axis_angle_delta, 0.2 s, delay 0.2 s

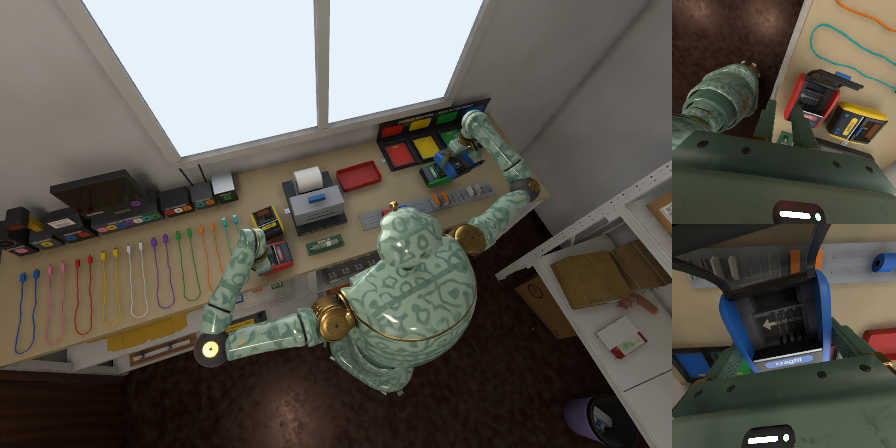R 426 -513 1014, 0 0 -100, 0 100 0, 107. L 373 351 996, -1 0 -100, 100 -3 -1, 23. Base. Camera -48 338 2043, 38 -24 -89, -48 -88 3

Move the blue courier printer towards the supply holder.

right position: -0.1 -0.2 0.0; rotation: 0.95 -0.29 -0.12 0.3; gripper: 9.8
left position: -0.1 -0.2 0.1; rotation: 0.97 -0.22 -0.04 0.2
base: -0.8 -6.9 -2.5
